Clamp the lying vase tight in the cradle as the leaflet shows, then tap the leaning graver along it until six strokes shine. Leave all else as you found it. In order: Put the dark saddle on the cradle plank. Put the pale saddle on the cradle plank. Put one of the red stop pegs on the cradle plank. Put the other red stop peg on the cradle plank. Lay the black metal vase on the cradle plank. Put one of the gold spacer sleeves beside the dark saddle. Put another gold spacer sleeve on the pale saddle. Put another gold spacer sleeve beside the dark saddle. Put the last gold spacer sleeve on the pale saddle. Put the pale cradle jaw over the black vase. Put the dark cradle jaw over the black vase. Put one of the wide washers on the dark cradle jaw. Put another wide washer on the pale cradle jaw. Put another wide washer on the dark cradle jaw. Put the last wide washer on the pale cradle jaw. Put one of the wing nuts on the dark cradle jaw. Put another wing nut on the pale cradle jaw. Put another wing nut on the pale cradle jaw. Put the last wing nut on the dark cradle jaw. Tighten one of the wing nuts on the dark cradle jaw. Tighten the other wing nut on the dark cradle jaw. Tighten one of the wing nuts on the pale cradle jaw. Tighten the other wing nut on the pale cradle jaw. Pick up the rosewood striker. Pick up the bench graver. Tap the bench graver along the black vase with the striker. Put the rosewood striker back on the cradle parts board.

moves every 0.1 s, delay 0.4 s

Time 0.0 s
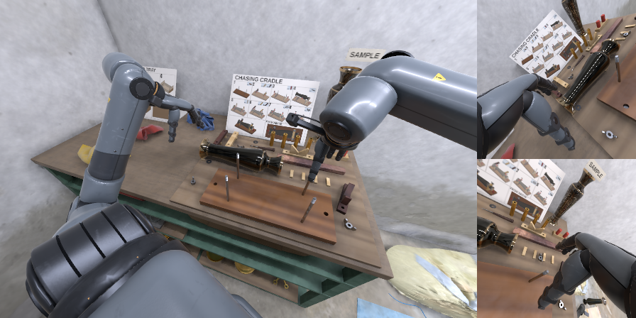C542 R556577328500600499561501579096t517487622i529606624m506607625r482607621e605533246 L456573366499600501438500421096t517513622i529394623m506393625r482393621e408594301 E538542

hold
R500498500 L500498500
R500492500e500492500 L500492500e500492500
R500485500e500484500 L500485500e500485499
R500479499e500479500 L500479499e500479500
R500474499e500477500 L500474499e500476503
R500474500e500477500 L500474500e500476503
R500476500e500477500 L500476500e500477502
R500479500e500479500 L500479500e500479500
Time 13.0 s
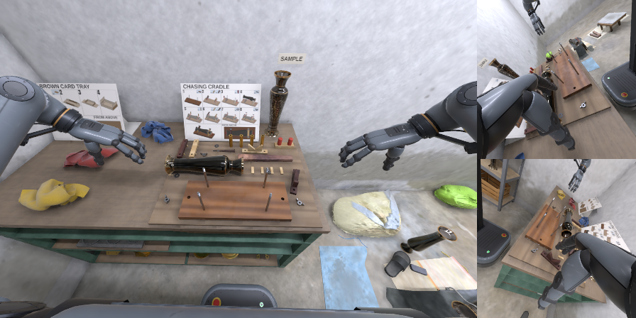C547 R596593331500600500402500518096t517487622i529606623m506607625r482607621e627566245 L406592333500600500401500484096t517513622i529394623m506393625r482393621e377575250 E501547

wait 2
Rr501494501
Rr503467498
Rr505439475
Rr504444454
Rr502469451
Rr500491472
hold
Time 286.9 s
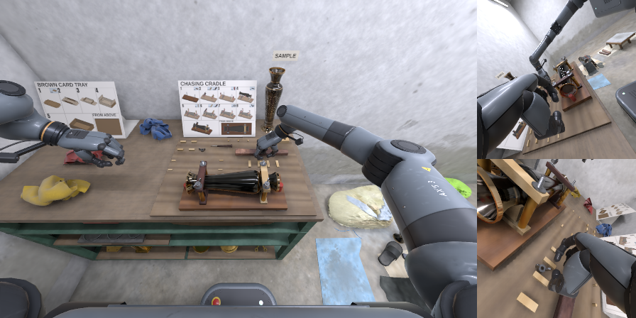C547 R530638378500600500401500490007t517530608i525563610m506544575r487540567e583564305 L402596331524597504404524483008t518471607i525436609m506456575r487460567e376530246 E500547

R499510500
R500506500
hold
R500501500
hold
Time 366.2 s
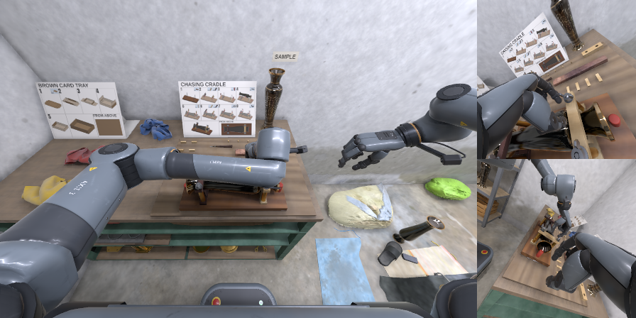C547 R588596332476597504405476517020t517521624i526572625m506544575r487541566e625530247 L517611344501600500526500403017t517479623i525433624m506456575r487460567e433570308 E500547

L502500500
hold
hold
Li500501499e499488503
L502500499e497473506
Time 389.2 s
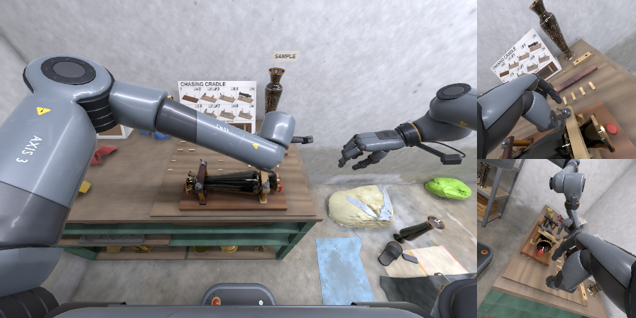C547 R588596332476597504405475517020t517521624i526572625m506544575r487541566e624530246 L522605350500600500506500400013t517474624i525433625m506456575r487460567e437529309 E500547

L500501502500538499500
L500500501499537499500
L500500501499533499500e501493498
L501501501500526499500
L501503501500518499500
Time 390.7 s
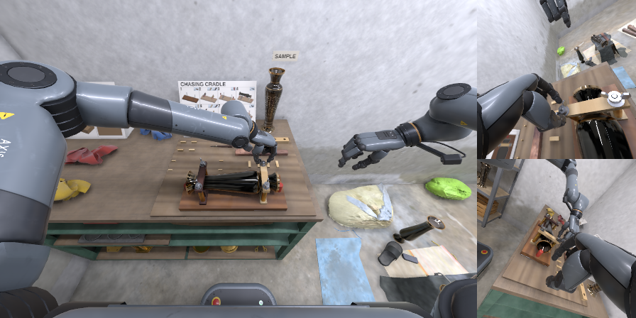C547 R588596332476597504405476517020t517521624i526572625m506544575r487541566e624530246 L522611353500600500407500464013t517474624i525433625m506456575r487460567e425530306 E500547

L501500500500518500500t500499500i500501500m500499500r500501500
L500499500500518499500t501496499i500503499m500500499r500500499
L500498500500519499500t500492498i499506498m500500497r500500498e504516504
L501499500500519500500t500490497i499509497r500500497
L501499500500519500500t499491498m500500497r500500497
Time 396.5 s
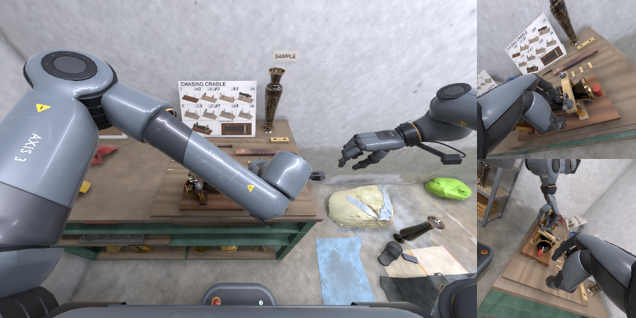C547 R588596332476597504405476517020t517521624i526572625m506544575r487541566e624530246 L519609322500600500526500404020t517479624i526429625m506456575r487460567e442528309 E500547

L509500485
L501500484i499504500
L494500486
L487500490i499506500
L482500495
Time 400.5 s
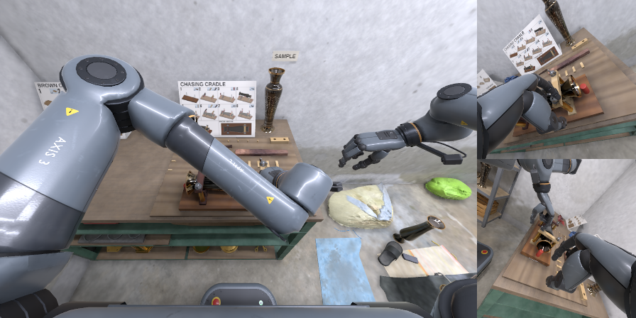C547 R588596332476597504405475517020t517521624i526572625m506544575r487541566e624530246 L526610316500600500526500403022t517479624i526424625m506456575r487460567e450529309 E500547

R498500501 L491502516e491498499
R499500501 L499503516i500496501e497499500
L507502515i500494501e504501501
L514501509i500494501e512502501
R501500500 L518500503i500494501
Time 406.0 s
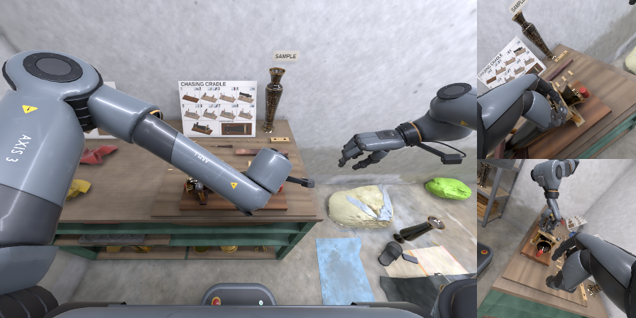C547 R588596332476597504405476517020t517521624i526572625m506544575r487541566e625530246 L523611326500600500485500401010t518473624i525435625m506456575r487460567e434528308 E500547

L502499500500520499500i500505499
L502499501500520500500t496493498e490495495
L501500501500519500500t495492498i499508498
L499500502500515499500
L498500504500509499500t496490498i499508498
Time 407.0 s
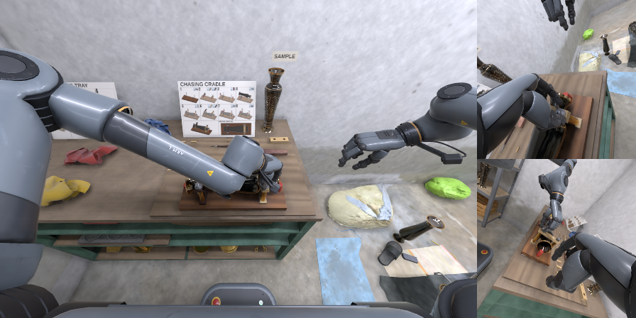C547 R588596333476597504405475517020t517521624i526572625m506544575r487541566e624530247 L524611326501600499429500429010t516474624i525437625m506456575r487460567e422526305 E500547

R500500500 L499497501t497496498i501492501
L499491501t497497499i501492502
L499485502t497498499
L498481502t497500499i500499500e500481493
L498482502500499501500t498501500e500481493
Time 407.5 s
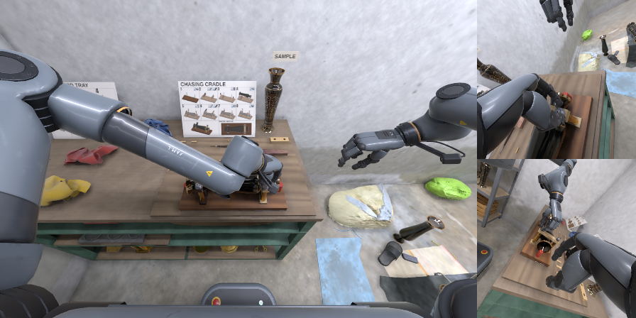C547 R588596333476597504405476517020t517521624i526572625m506544575r487541566e624530247 L524611325501600499429500430007t517471623i525439624m506456575r487460567e422526304 E500547

L499489501t501504501e500490496
Lt503504502
Lt503504501
hold
hold
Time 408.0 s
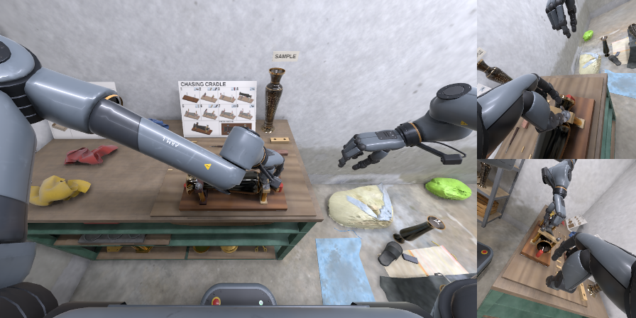C547 R588596332476597504405476517020t517521624i526572625m506544575r487541566e624530246 L523604325501600500429500429009t514469622i525433625m506456575r487460567e422520302 E500547

R500500500 L500492499
L500484500500499500500
L499482500500491500500
L498485500500481500500
L497490501500472501500e515490501
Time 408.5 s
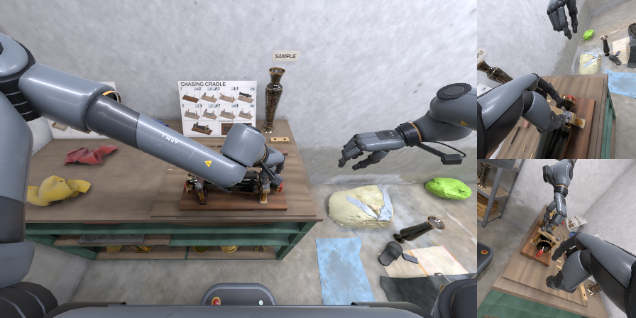C547 R588596332476597504405476517020t517521624i526572625m506544575r487541566e624530246 L523603325501600500430500429013t517474623i525433625m506456575r487460567e422519301 E500547

L497496501501467501500e524490503
L498499500501464501500e529492505
L498502500500465501500
L498509501500474501500
L499516501500484501500
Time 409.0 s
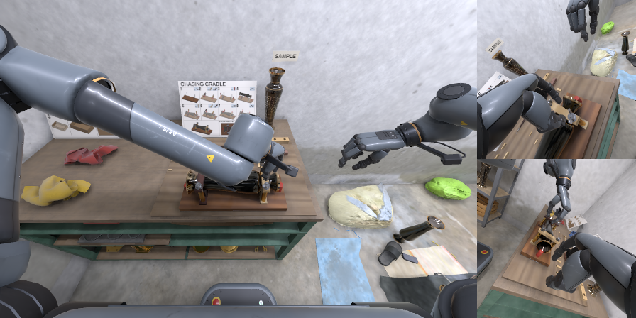C547 R588596332476597504405476517020t517521624i526572625m506544575r487541566e625530246 L523595326501600499450500414013t517474623i525433625m506456575r487460567e424515300 E500547

L499519501500493501500
L499518500e509506504
L499514500
L500508500
L500504500
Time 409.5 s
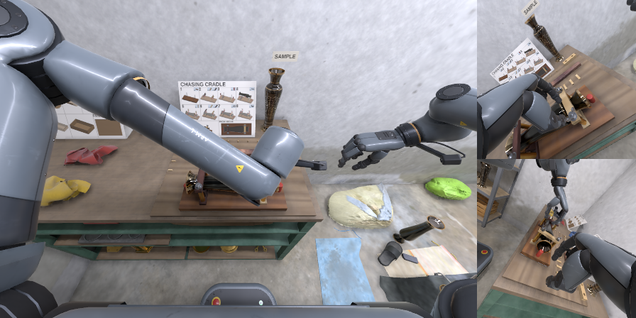C547 R588596332476597504405476517020t517521624i526572625m506544575r487541566e624530246 L522599326500600500499500400013t517474623i525433625m506456575r487460567e437514303 E500547

L500501500
hold
hold
hold
L500504499
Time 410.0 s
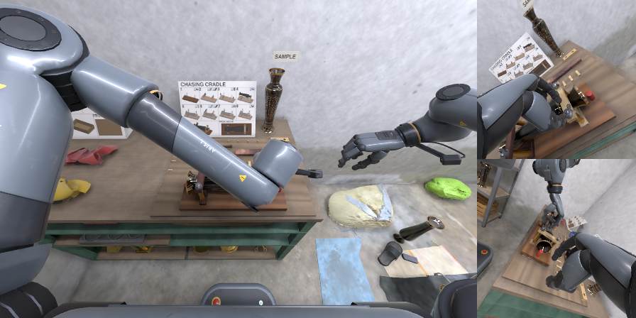C547 R588596332476597504405476517020t517521624i526572625m506544575r487541566e624530246 L522605326500600500501500400013t517474623i525433625m506456575r487460567e439517305 E500547

L501508499501499499500
L501511500
L500512500
L500510500
L500506500
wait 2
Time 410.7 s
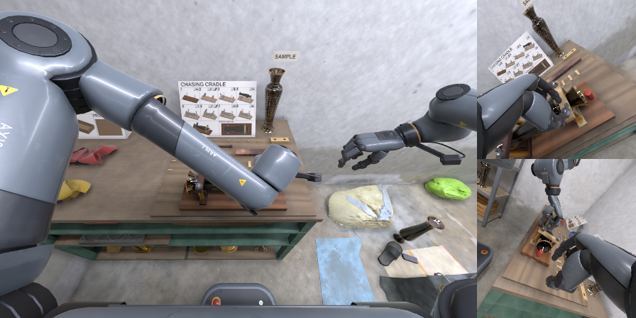C547 R588596332476597504405476517020t517521624i526572625m506544575r487541566e624530246 L522608326500600501501501400013t517474623i525433625m506456575r487460567e440519306 E500547

hold
L499501500500504500500t500499500i500502500
L499502500499512501500t500496500i500504499m500500499r500500499
L499502501499517501500t500499500i500501500m500500501r500501500e486499498
L499501501500519500500t500499500i500501500m500500501r500501500
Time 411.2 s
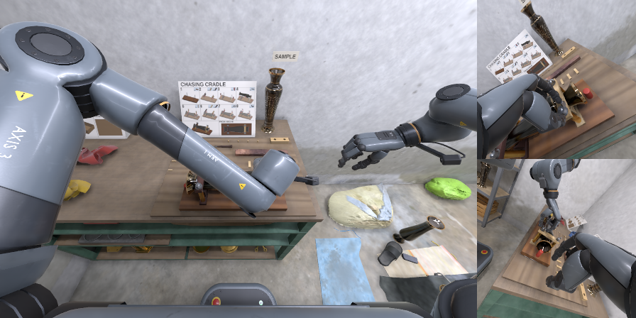C547 R588596332476597504405476517020t517521624i526572625m506544575r487541566e624530246 L522611326500600501501501400013t517474623i525433625m506456575r487460567e441521306 E500547

L500500501500519499500t500496499i500504499m500500499r500500499
L500500500500519499500t500501500i500499500m500500499r500499500e485498496
L500500501500518500500t500497500i500502500r500499500
L500499501500518500500t500493499i500506499m500500497r500500498
L500500501500518499500t498490498i499509498r500500497
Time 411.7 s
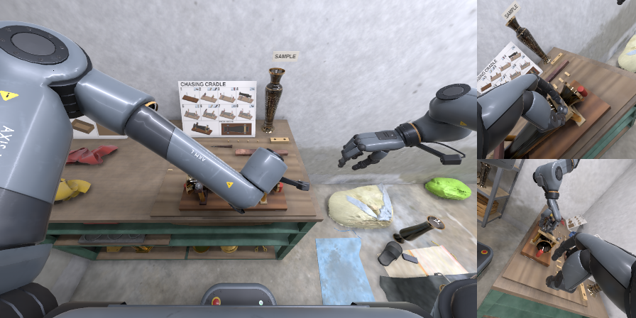C547 R588596332476597504405476517020t517521624i526572625m506544575r487541566e624530246 L522612326499600500476500403010t517473623i525435625m506456575r487460567e436520306 E500547

L501500501500519499500i499509497m500500497
L501500501500520500500m500500497r500500497
L502500500500520500500t497489497i499510497m500500497r500500497e493495496
L502500500500516500500m500500497
L501500500499512499500m500500497r500500497
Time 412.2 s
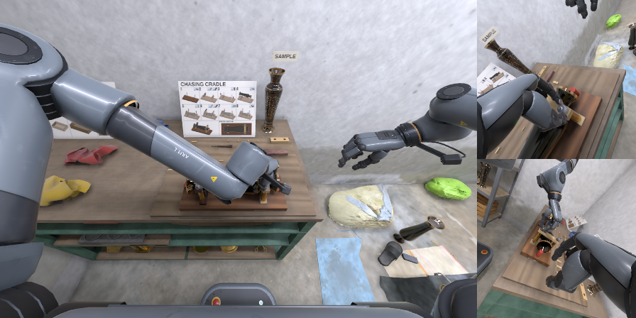C547 R588596332476597504405476517020t517521624i526572625m506544575r487541566e624530246 L522612326500600500445500416010t521473624i525436625m506456572r487460564e429520304 E500547

L501500499499509499500
L501500499500508500500m500500497r500499497
L502500499500508500500
L502500498500508500500
L501500498500508500500m500499498r500499499
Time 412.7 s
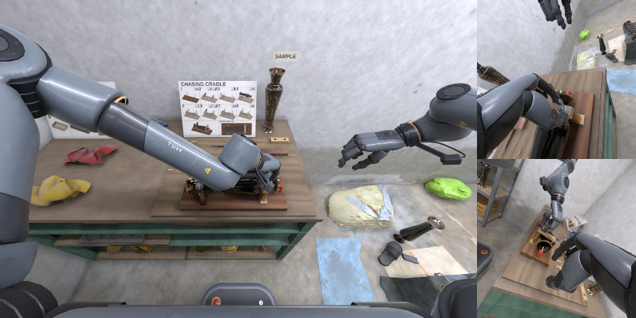C547 R588596332476597504405476517020t517521624i526572625m506544575r487541566e625530246 L522612327500600500425500434011t524473624i525436625m506456567r487460560e425519302 E500547

L502500498500508500500
L502500498500508500500
L502500498500508500500
L502500497499508500500
L502500497499508500500
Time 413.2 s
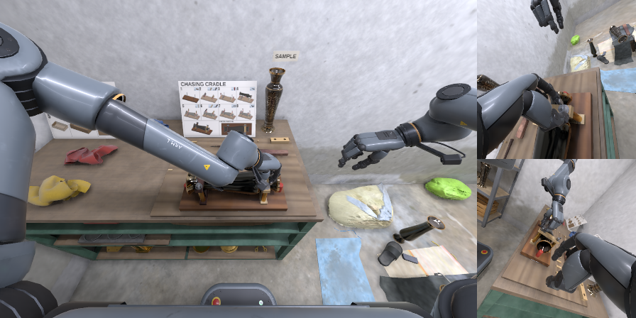C547 R588596332476597504405476517020t517521624i526572625m506544575r487541566e625530246 L522611327499600500418500443011t525474624i525436625m506455564r487458557e425517301 E500547

L500500499500499500500
L500500499
hold
hold
hold
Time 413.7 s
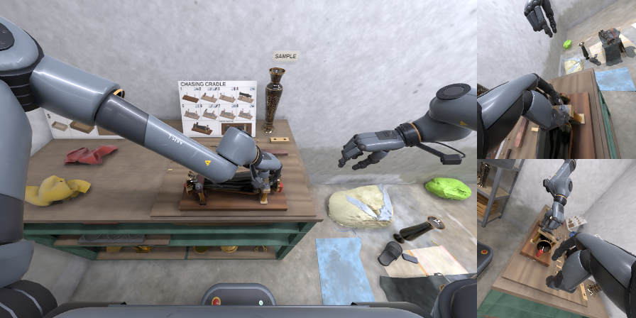C547 R588596332476597504405476517020t517521624i526572625m506544575r487541566e625530246 L522611327499600500413499450012t526474624i525436625m506455563r487458557e426515301 E500547

hold
Rt500496500i500506501m500500505r500499502
Rt500485501i501515502m500506523r500499516
Rt500475500i502526500m500529543r500514542
Rt500472498i502525498m500552543r497544552
Rt500479497m500557525r495559538
Ri501510498m500533507r496553514
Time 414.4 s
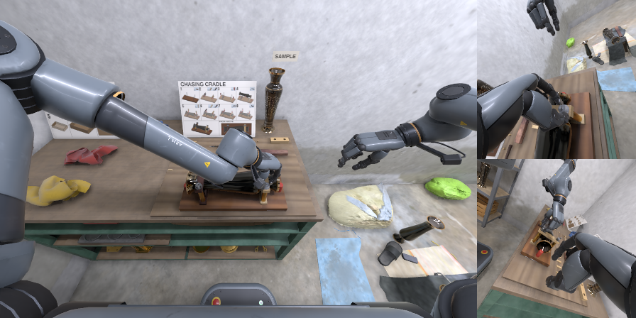C547 R588596332476597504405476517023t517519624i526575626m506543578r487540568e624530246 L522611327499600500415499447011t525473624i525436625m506455563r487458557e425517301 E500547

Rm500517500r498525501
Rr499513498
R500498500t500503501i500497501m500497500r500500498 L501500500500501500500r500499500
R499490501t500508502i499493501m500490500r501494499 L501500500500497500500t493493498i500505498m500501503r500500502
R495484504500502500500t500511501i499489500m500489499r501490499 L500499500500492500500t492500500i500497500m500502507r500502506
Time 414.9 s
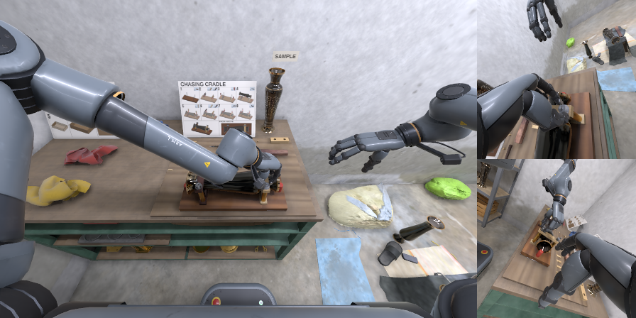C547 R588596332476597504405476517096t517488622i529605624m506601625r483599623e624530246 L522611327499600500415499447011t525473624i525436625m506455563r487458557e425517301 E500547

R485485512498508498500t500511501i499490500m500489500r501489500 L500499500501486500500t495505500i501492500m500499508r500501507
R474490520496516497500t500512500m500489500r501489500 L500498500501481500500t494505500i501492501m500499507
R465498527495521496500t500512500i499494499m500488500r501488500 L499492501500482500500t494504500i501493501m500500505r500501505
R461504531495523495500t500511500i499491500m500488500r501488500 L497483501500487500500t494503499i500498500e503487495
R458506533496524495500t500510500i499491500m500495500r500495500 L494472503m500501502r500501502e497476487
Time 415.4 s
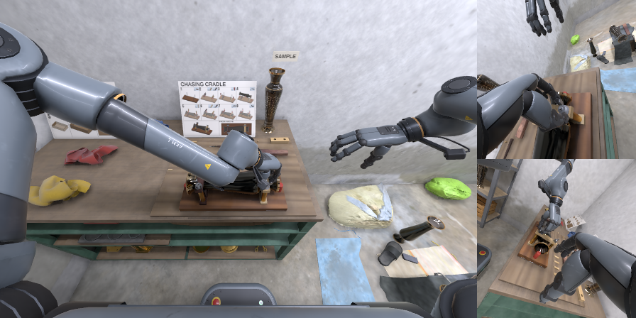C547 R586592334477597504405476520081t517497624i528594626m506595625r483596621e624529246 L522611327499600500421499439012t523475624i525435624m506457568r487459561e425518302 E500547

R458506533496524495500t500503500i500497500m500496500r500495500 L487467506500500500500t499500500m500500501
R458506532496524496500t500503500i500496500 L473476515500505500500t502499500
R457506533496524496500t500499500i500500499m500499500 L460490523500509499500
R456506534497524495500t500504499i500497499m500498499e485506542 L454497528500511499500e465497478
R456506534497524495500t500502500i500498500m500499500 L452499529501510499500e472494477
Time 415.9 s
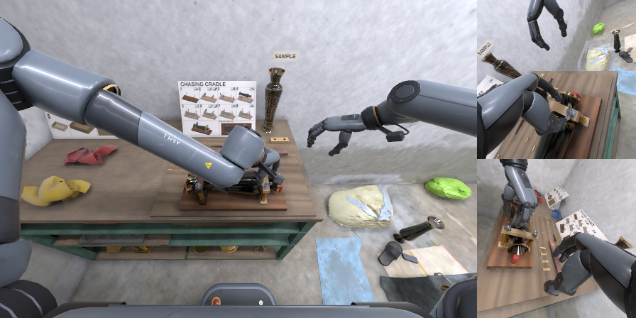C547 R567592349487599502419488557052t517512624i527582625m506580625r484581621e624530253 L520602328499600501437500423021t515480623i526428625m506456575r487460567e425514300 E500547

R458506533496524495500t500502500i500498500m500499500 L454499527501510499500e480491479
R459507533496524496500t500506500i500495500m500498500 L455499525501510499500e483495482
R461507532497523496500t499500500i500499500m500501500 L455499525501510499500e481505486
R463507530496522495500t500499500m500501500 L456500522500510499500e475518489
R466506527496520495500 L454500518500511499500
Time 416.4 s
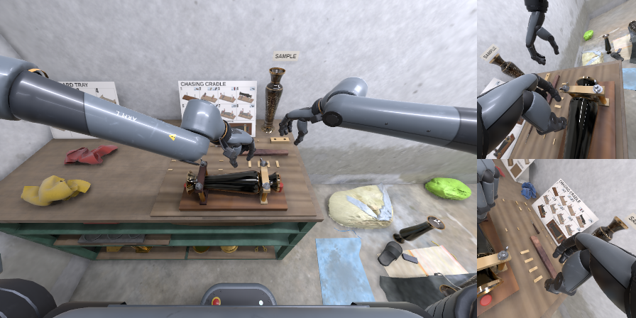C547 R546595366495600497450501587047t517515623i526579625m506578624r485578621e617534273 L499598341501600502425502434020t517479623i526428625m506456575r487460567e409510288 E500547

R471505523497516496500 L450499514500512499500
R480504517499512497500 L448498508501512498500
R487502511499508498500 L448497503501511498500
R493501506499505499500 L448498497502509497500e481513477
R495501504500504499500 L448498492502508496500
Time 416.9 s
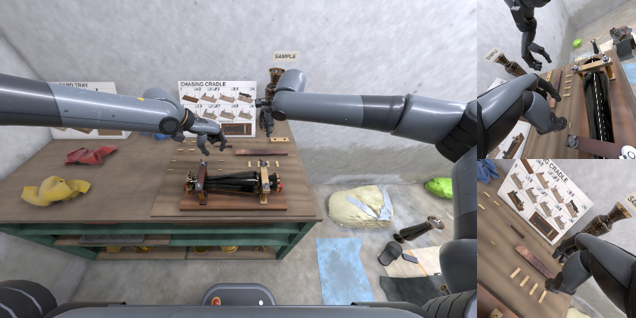C547 R526599381500599489487511599046t517516624i526578625m506578625r485578621e597538297 L474598353504600503415505448020t517479623i526428625m506456575r487460567e396515280 E500547

L449499486501508496500
L450499481501508496500
L451499478501508496500
L451499477501507496500
L452499476501507496500
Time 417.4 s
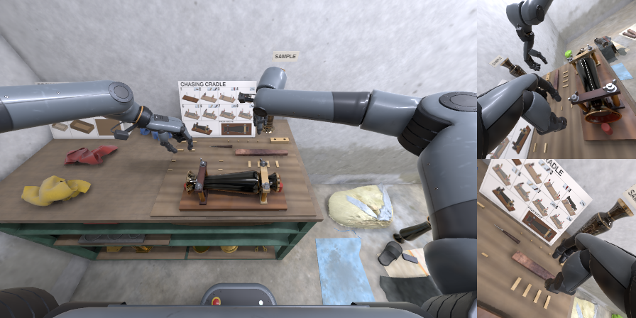C547 R520600386502599487500513599046t517516624i526578625m506578625r485578621e585540304 L448597353510599505408511462020t517479623i526428625m506456575r487460567e384525268 E500547

L452500476500507496500
L457500479500506497500
L464500483500506497500
L473500487500505498500
L482501491500503499500
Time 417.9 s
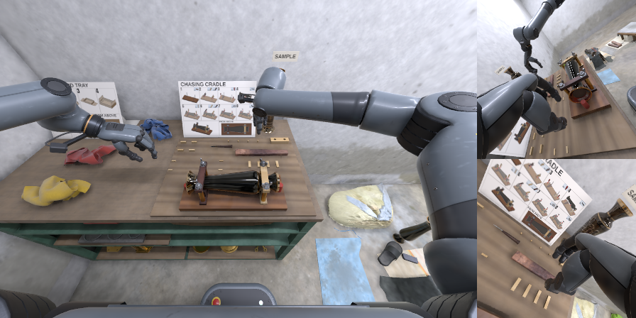C547 R520600387502599487500513599046t517516624i526578625m506578625r485578621e585540305 L419596339519598506405520476020t517479623i526428625m506456575r487460567e378528252 E500547

L490501495
L493500497499501500500
L496500498
hold
hold
